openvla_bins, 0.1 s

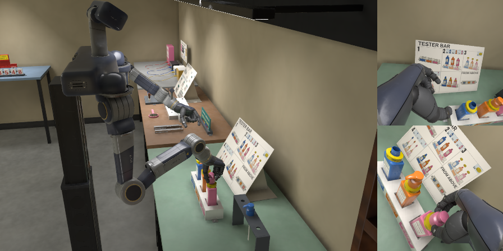R 100 230 1482, 0 92 38, 76 -25 60, 25, tips 15 25 124, 24 65 125, 6 65 125, -10 42 56, -22 42 51. L 19 -6 1780, 26 88 -39, -94 14 -32, 37, tips 15 -11 124, 15 -83 125, 6 -43 74, -10 -41 66, -22 -39 59. Base. Camera 1797, -1 -93 -38

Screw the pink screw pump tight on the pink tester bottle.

128 129 128 128 163 143 24 128 133 126 127 126 128 128 126 127 128 128 128 128 128 128 128 128 128 128 128 128 100 128 128 128 128 128 128 128 128 128 128 128 128 128 128 128 128 128 128
